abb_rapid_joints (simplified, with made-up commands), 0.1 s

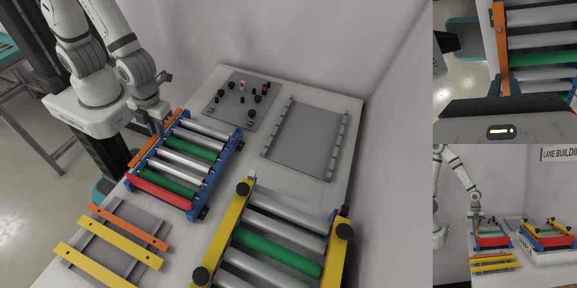R joints 11 10 139 -1 31 76, 380 -62 959, -1 0 -100, 100 7 -1, 17. Torso joints 522. Base. Camera 797 -386 1501, -34 53 -78, 86 51 -3
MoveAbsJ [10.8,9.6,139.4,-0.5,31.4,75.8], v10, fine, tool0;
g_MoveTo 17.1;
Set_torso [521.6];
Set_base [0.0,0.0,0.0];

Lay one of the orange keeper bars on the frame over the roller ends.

MoveAbsJ [10.8,11.6,139.8,-0.6,28.8,75.9], v80, fine, tool0;
g_MoveTo 0.0;
Set_base [-0.2,0.0,0.0];
